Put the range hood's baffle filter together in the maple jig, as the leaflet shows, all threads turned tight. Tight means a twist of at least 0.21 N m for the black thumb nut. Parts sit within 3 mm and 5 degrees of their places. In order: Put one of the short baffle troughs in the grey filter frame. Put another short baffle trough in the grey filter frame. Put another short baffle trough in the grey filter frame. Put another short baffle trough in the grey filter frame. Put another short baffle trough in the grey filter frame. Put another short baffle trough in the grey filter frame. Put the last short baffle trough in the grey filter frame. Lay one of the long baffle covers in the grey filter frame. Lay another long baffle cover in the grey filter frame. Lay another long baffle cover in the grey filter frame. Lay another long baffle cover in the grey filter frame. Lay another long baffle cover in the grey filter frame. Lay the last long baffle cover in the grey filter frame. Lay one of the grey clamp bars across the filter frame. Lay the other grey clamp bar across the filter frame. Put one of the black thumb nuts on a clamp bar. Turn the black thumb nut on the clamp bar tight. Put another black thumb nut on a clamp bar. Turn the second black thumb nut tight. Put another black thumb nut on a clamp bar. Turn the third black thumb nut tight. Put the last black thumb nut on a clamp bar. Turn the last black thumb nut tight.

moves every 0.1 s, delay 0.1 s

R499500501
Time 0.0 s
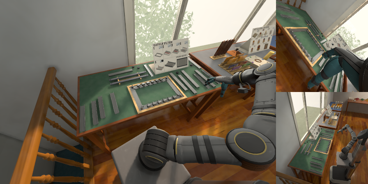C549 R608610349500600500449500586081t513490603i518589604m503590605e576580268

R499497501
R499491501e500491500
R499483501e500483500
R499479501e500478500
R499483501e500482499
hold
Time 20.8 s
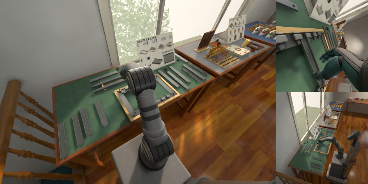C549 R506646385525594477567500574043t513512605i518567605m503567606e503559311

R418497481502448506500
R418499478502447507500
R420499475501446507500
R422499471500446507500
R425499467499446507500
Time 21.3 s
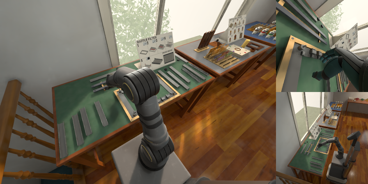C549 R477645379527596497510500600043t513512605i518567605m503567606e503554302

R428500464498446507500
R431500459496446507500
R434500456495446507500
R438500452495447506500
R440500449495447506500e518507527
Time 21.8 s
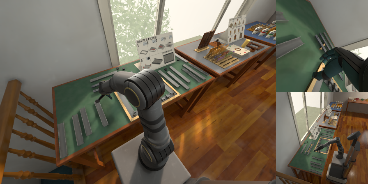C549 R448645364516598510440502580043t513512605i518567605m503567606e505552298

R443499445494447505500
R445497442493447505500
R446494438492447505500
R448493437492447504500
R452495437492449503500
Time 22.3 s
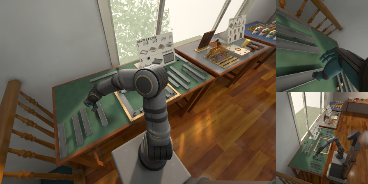C549 R425646342505599509402503519043t513512605i518567605m503567606e512557312

R457499439493452501500
R464507447493459500500
R472515457495468500500
R482519472496479500500
R491519485
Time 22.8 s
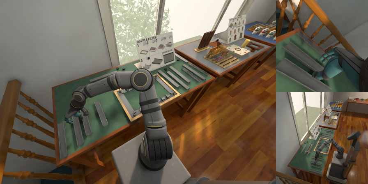C549 R407648317500600501411501455043t513512605i518567605m503567606e503578331

R497514494499495500500
hold
hold
hold
hold
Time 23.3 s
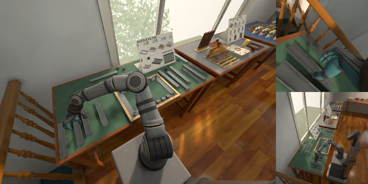C549 R406652314500600500414500449043t513512605i518567605m503567606e501581332

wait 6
R500503500
R500507500
R500513500
R501516500
R501517500
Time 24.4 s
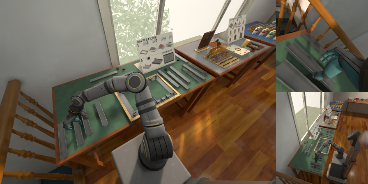C549 R405655314500600500414500449043t513512605i518567605m503567606e501582333

R501514500t500504500i500497500m500496500
R500511500t500506500i500495500m500494500
R500507500i500495500
R500504500t500505500i500495500m500494500
Rt500505500i500494500m500494500
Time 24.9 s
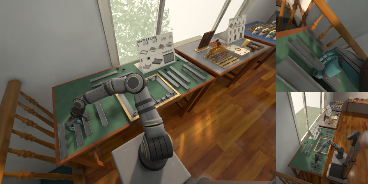C549 R405660314500600500414500449033t513517605i518562605m503562606e499584333

Rt500501500i500499500m500499500
Rt500505499i500498499m500499499
Rt501510498i500496499m500498499
Rt501511498i500494499m500497499
R501499501i500493499m500495499
R501492501t500510498
R501482501
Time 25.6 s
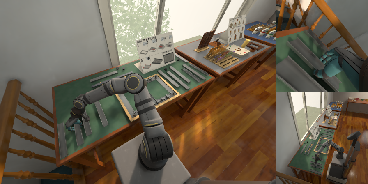C549 R406660314500600500414500449030t513518605i518560605m503560606e499584333

R503469503500500501500
R509460508
R523461520e531488502
R539469533e544492506
R552481545e553499508
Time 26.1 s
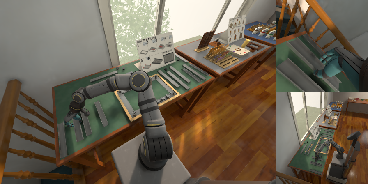C549 R409648318499600500414499449030t513518605i518560605m503560606e504580333

R559490550e557503507
R563496552e557507504
R565498551e556509501
R566500551e554510498
R567500549e551511495
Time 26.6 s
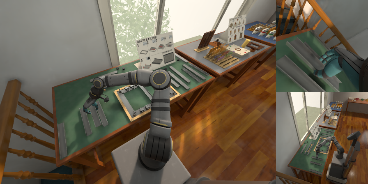C549 R432644337499600500414499449030t513518605i518560605m503560606e526580335

R568501548e548511492
R569500546e545511490
R570500544e541511488
R572500542e538511487
R573500541e534511486
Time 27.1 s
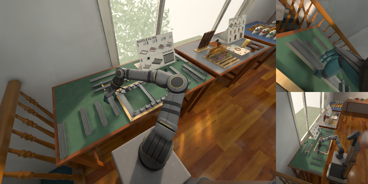C549 R459645355499600500414499449030t513518605i518560605m503560606e545585332

R574500539e531511486
R574500538e527510486
R574501536e523510488
R572502534500500499500e519511490
R568505531
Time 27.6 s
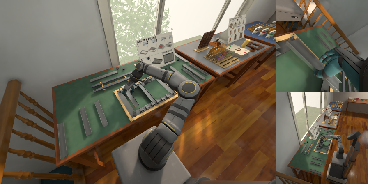C549 R491645372499600500414499449030t513518605i518560605m503560606e559590326

R558510525
R546516520
R529519512
R516519507
R506514503
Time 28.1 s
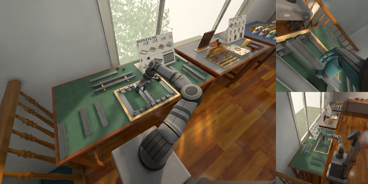C549 R507650379499600500414499449030t513518605i518560605m503560606e562594325

hold
hold
hold
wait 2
Rt502511498i499494499
R500499500
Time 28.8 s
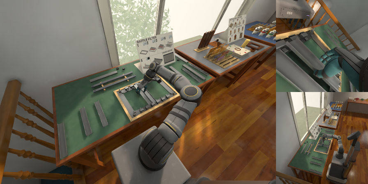C549 R508653379500600500414500449030t513518605i518560605m503560606e562596325

hold
hold
R499503500
R498507500
R498511500
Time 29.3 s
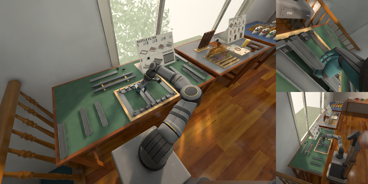C549 R508653379500600500414500449030t514518605i518560606m503560606e562596325

R498512501t499511498
R499512501
R500510500
R500508500
R500506500t501508499i500495499m500497499
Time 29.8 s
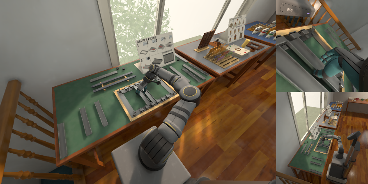C549 R508657380500600500414500449030t513518605i517560606m503560606e562597326

R500504500t500503500i500498500m500499500
Rt500499500i500501500m500501500
Rt500499500i500502500
Rt500499500i500502500m500502500
Rt500498500i500503500m500503500
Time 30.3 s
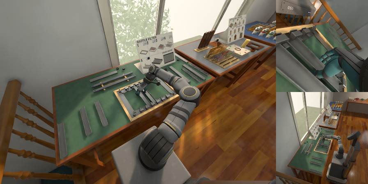C549 R508659379500600500414500449033t512516605i518562606m503562606e562598326

Ri500502500
Rt501497500
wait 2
R500491501
R499481500t501495500i500502500m500502500
R493468496t500493499i500504499m500504499
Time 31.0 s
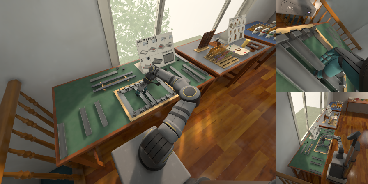C549 R508658379500600500414500449036t513515605i518564606m503564606e562598326

R483462489t500496499m500503499e499482494
R466466477t499500500i500502500e499481493
R450476467e497482495
R438486459e494483497
R433494455t500501500i500499500e490485501
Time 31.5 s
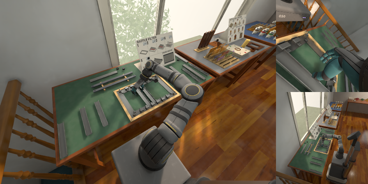C549 R497646373500600500414500449044t513511605i518568605m503568605e561590324

R431498452e485486505
R429500451e480486508
R429500451500500500500e474486511
R429500451e469487514
R429500452
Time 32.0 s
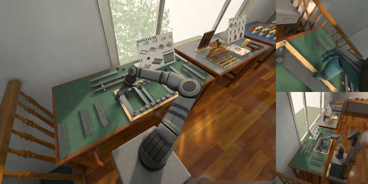C549 R472645356501600500414501449043t513512605i518567605m503568605e555585326

R429500452
R429500452
R429500451
R429500452
R428500452
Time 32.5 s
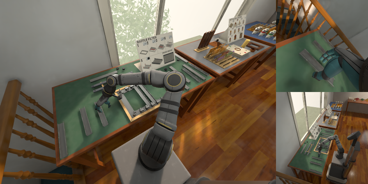C549 R442645335501600500414501449043t513512605i518567605m503568605e534578332

R428500452
R428500452
R428500452
R429500452e431504488
R431500453
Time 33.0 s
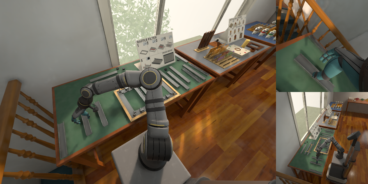C549 R414645316501600500414501449043t513512605i518567605m503568605e507576331

R435503456
R444509462
R455515470
R471519481
R484519490
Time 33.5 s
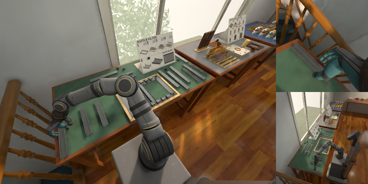C549 R393647302501600500414501449043t513512605i518567605m503568605e489580325

R494514497
hold
R500503500
hold
hold
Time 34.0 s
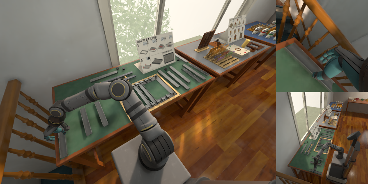C549 R389653299500600500414501449043t513512605i518567605m503568605e484583324

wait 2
R501502501
R502505501
R502511501
R501514501
R501515500
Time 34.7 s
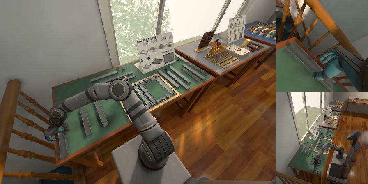C549 R389654299500600500414501449043t513512605i518567605m503568605e484583324

R501514500t500503500i500497500m500497500
R501511500t500505500i500495500m500495500
R501508501i500495500
Rt500504500i500495500m500495500
Rt500504500i500495500m500495500
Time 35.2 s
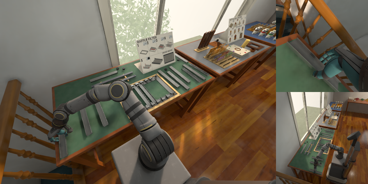C549 R389660299500600500414500449035t513515605i518563605m503564605e483585325

Rt500504500i500495500m500495500
Rt500501500i500499500m501500500
Rt500506499i500497499m500500499
Rt501510498i500495499m500499499
R500498500t501510498m500497499
R500491500499500500500t501510498i500493498m500496499
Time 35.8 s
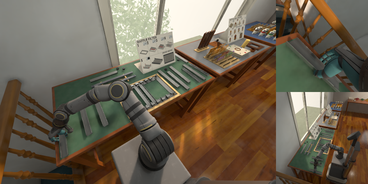C549 R389660299500600500414501449030t513518604i518560605m503561605e483586325

R500482500499499501500
R503469503
R508460508
R522461520
R536469533e541485515
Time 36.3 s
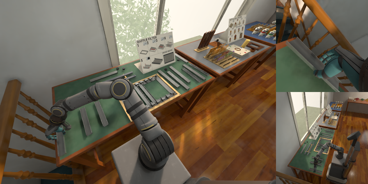C549 R390651300500600500414499449030t513518604i518560605m503560605e485583325

R549480545e551490521
R556490551e556495522
R560496553e559498519
R562499553e559502516
R563499553
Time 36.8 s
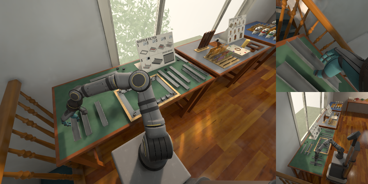C549 R409645318499600500414499449030t513517604i518560605m503560605e504578332

R564500552
R565500551
R566500549
R567500548
R568500546
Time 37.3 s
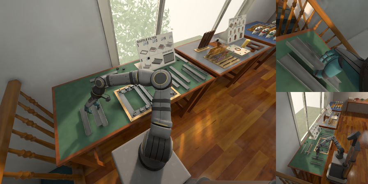C549 R434645338499600500414499449030t513517604i518559605m503560605e527580335

R569501545e548511491
R570500544e545512489
R571500542e542513488
R571500541e537512487
R572501540e533511486
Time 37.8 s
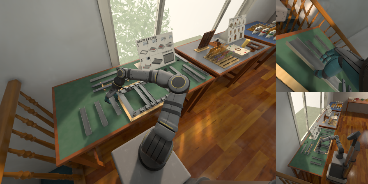C549 R461645355499600499414499449030t513517604i518559605m503560605e546584331

R572501539e529511487
R570502536e524511489
R566505533e520511491
R556511528e515512494
R544516522e510512497
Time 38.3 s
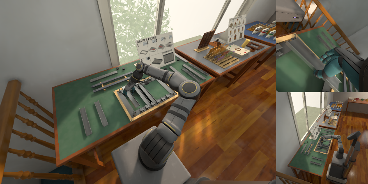C549 R490646371499600499414499449030t513517604i518559605m503560605e559590326

R527519514e506512500
R514519507
R506513503
hold
R500503500
